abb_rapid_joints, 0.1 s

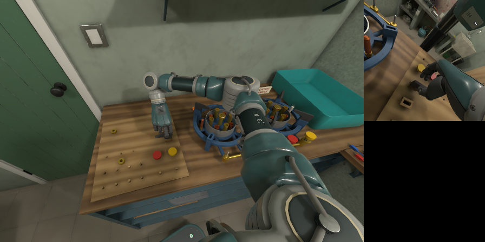R joints 82 37 -91 77 115 -105 -125, 495 -161 86, 0 0 -100, -97 23 0, 24, tips 15 27 124, 24 66 126, 7 66 125, -10 40 66, -21 39 60. Torso joints 722. Base. Head -28 48. Camera 124 -41 581, 59 -31 -75, -47 -88 0
MoveAbsJ [82.3,37.2,-91.2,76.6,115.1,-105.2,-125.0], vmax, fine, tool0;
g_MoveTo 23.8;
Set_thumb [15.0,27.3,124.3];
Set_index [24.1,66.3,125.5];
Set_middle [6.6,65.9,124.9];
Set_ring [-9.7,39.9,65.8];
Set_little [-21.0,39.4,59.6];
Set_torso [722.0];
Set_base [0.0,0.0,0.0];
Set_head [-28.0,48.0];

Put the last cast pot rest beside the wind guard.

MoveAbsJ [81.8,37.1,-91.2,76.3,114.7,-104.9,-125.3], vmax, fine, tool0;
g_MoveTo 22.0;
Set_thumb [15.0,29.9,124.3];
Set_index [24.1,63.3,125.5];
Set_middle [6.6,64.0,124.9];
Set_ring [-9.7,39.8,65.7];
Set_little [-20.7,39.5,59.7];
